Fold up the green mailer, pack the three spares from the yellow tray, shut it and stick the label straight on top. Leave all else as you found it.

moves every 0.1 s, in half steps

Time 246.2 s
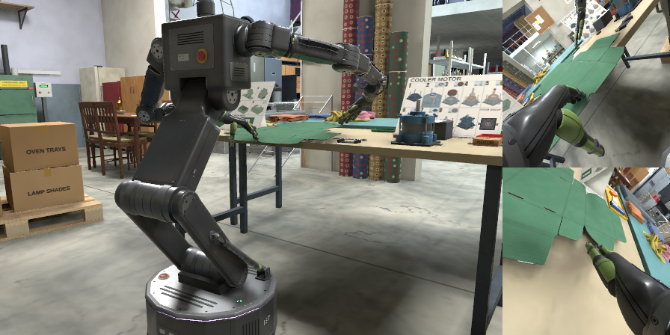C510 R616536682503600494451507587030t556604574i527643597m505654602r482645598l460623585e585467609 L491548673524596510410526465096t515512623i521394624m504394625r488393622l472396602e385514686

hold
hold
hold
hold
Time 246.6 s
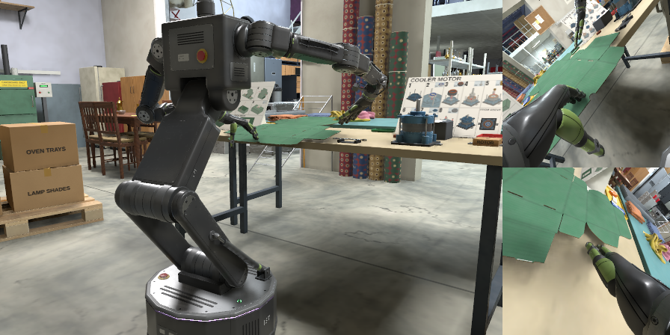C510 R616536682503600494451507587030t556604574i527643597m505654602r482645598l460623585e585467609 L491548673524597510410526465096t515512623i521394624m504394626r488393622l472396602e385514686

hold
hold
Lm501501500
hold
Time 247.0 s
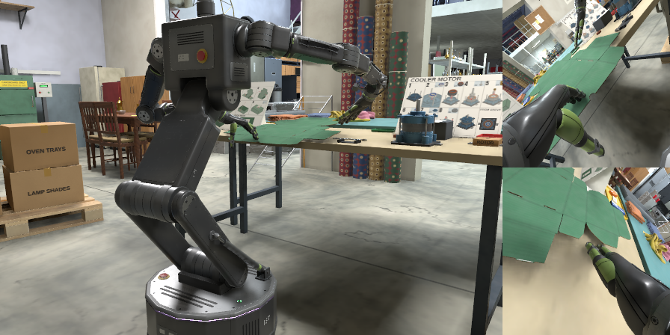C510 R616536682503600494451507587030t556604574i527643597m505654602r482645598l460623585e585467609 L491548673524597510410526465096t515512623i521394624m504394625r488393622l472396602e385514686

hold
hold
hold
hold
hold
